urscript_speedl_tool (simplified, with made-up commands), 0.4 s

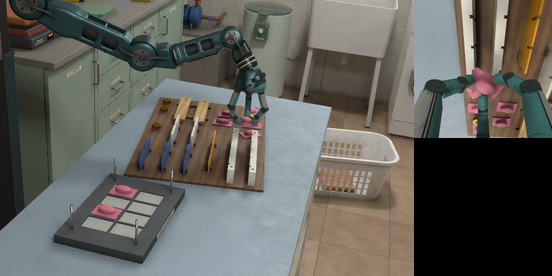R 174 701 1605, 3 100 0, -82 2 57, 38, tips 0 -25 152, 25 14 153, -24 14 153. Base. Camera 800, 3 44 90, 100 -8 0

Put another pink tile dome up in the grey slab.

speedl(in_tool([0.090, -0.079, -0.022, 0.33, -0.30, 1.22]), a=5)
rq_move(215)
set_thumb([0.000, 0.000, 0.000])
set_index([0.000, 0.000, 0.000])
set_middle([0.000, 0.000, 0.000])
set_base([0.000, 0.000, 0.000])
